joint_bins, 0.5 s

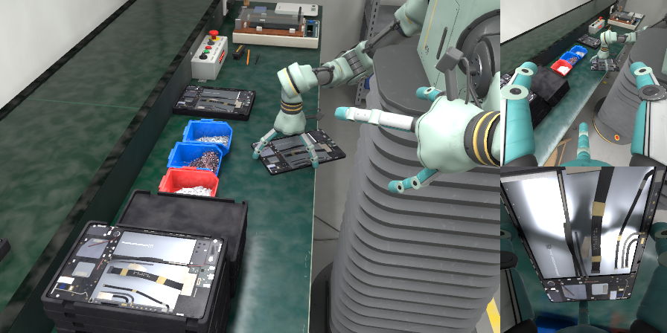R joints 27 29 -49 111 87 -131 17, 384 -160 1, 0 0 -100, 9 100 0, 142, tips 0 -100 135, 87 48 135, -86 50 135. L joints -11 51 77 135 -92 125 -117, 227 344 423, 50 -73 -47, -59 -68 43, 142, tips 0 82 147, 71 -41 147, -71 -41 147. Torso joints 405. Camera 353 884 762, 11 -78 -62, -99 -14 1

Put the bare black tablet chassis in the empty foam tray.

120 139 132 137 127 132 209 255 128 128 127 128 128 128 128 128 128 128 128 128 128 128 128 128 255 128 128 128 128 128 128 128 128 128 128
